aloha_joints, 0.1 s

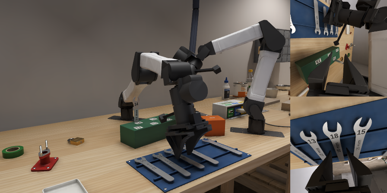R joints 45 57 41 63 86 -11, 430 77 22, 17 27 -95, -84 55 1, 44. L joints 82 -12 122 35 138 -62, 253 36 190, 79 -27 -55, 38 -48 79, 36. Camera 1063 220 310, -91 -38 -17, -38 92 -1
[1.424, -0.210, 2.128, 0.619, 2.411, -1.088, 0.49, 0.788, 0.999, 0.718, 1.106, 1.501, -0.193, 0.59]

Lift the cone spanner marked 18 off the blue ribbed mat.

[1.424, -0.210, 2.128, 0.619, 2.411, -1.088, 0.49, 0.789, 1.011, 0.716, 1.095, 1.501, -0.193, 0.59]
